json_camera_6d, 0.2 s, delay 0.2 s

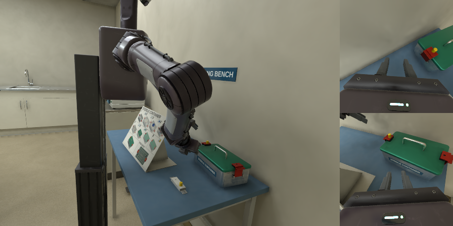R 112 184 868, 40 50 77, 82 17 -55, 28. L 178 95 1228, 68 73 1, -20 20 -96, 40. Base. Camera 506, 6 -97 -22
{"right": {"position": [0.112, 0.184, 0.868], "rotation": [0.404, -0.850, 0.337, 0.820, 0.173, -0.545], "gripper": 0.028}, "left": {"position": [0.178, 0.095, 1.228], "rotation": [0.702, -0.655, -0.278, -0.196, 0.198, -0.960], "gripper": 0.040}, "base": [0.000, 0.000, 0.000]}

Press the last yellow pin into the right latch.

{"right": {"position": [0.063, 0.228, 0.794], "rotation": [0.407, -0.845, 0.346, 0.820, 0.171, -0.546], "gripper": 0.028}, "left": {"position": [0.178, 0.095, 1.228], "rotation": [0.703, -0.655, -0.278, -0.195, 0.199, -0.960], "gripper": 0.040}, "base": [0.000, 0.000, 0.001]}
